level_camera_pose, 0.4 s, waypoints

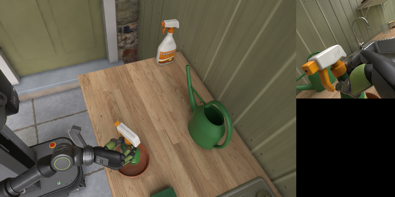R -8 673 282, 65 34 69, 75 -13 -65, 24, tips 16 24 114, 24 64 113, 6 64 114, -11 67 111, -28 61 99. Camera 1765, 6 81 58, 100 -8 0
R498668320565534569575487435024t500500500i500500500m500500500r500500500l500500500

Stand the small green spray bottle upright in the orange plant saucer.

R499673320564535569576489435008t504522493i500495499m500493497r500499500
